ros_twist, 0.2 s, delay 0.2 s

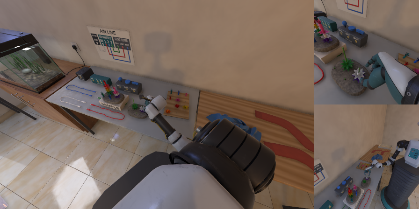R 486 -297 82, 32 35 -88, 74 -67 0, 26, tips 15 18 124, 15 75 125, 6 44 73, -10 41 65, -21 39 59. Base. Head -40 51. Camera 54 -52 705, 48 -40 -78, -64 -77 0

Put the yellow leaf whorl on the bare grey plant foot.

twist: {linear: {x: -0.139, y: -0.173, z: -0.003}, angular: {x: 0.03, y: -0.03, z: -0.75}}
gripper: {position: 0.027}
thumb: {thumb_x: 0.000, thumb_y: 0.000, thumb_z: 0.000}
index: {index_x: 0.000, index_y: 0.000, index_z: 0.000}
middle: {middle_x: 0.000, middle_y: 0.000, middle_z: 0.000}
ring: {ring_x: 0.000, ring_y: 0.000, ring_z: 0.000}
little: {little_x: 0.000, little_y: 0.000, little_z: 0.000}
cmd_vel: {linear: {x: 0.000, y: 0.000}, angular: {z: 0.00}}
head: {pan: 0.00, tilt: 0.00}
